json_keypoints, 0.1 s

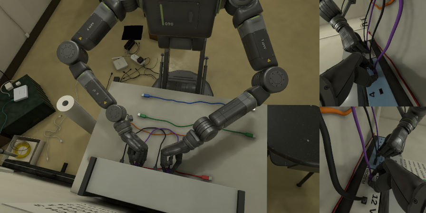R 657 -98 850, 88 -4 -47, 8 99 7, 1, tips 16 36 124, 16 59 125, 6 45 62, -10 43 56, -22 42 51. L 659 30 850, 88 -9 -47, 9 100 -2, 2, tips 16 -33 123, 17 -56 125, 7 -45 63, -10 -43 56, -22 -42 51. Camera 756 89 1653, -41 -15 -90, -17 98 -9
{"right": {"points": [551.7, -93.3, 906.9, 656.4, -108.7, 849.2, 658.1, -87.5, 850.7], "thumb": [15.7, 35.8, 123.5], "index": [16.5, 58.7, 125.0], "middle": [6.2, 45.5, 62.4], "ring": [-10.1, 42.8, 56.0], "little": [-22.2, 42.1, 50.9]}, "left": {"points": [553.5, 40.3, 907.2, 659.6, 41.0, 850.1, 657.6, 18.8, 850.5], "thumb": [16.3, -33.4, 123.4], "index": [16.5, -56.2, 125.0], "middle": [6.5, -45.2, 62.7], "ring": [-10.0, -42.9, 56.1], "little": [-21.8, -42.1, 50.8]}}

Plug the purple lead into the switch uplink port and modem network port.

{"right": {"points": [547.5, -94.3, 905.8, 652.1, -109.3, 848.1, 653.8, -89.4, 849.5], "thumb": [16.7, 55.7, 116.0], "index": [20.3, 35.1, 114.5], "middle": [6.2, 45.6, 62.2], "ring": [-10.2, 43.2, 56.3], "little": [-21.8, 42.2, 51.0]}, "left": {"points": [551.1, 41.7, 906.0, 657.4, 41.5, 849.4, 655.7, 21.6, 849.8], "thumb": [17.7, -54.4, 115.4], "index": [20.4, -33.8, 115.0], "middle": [6.5, -45.2, 62.6], "ring": [-10.2, -43.1, 55.5], "little": [-21.4, -42.3, 50.9]}}
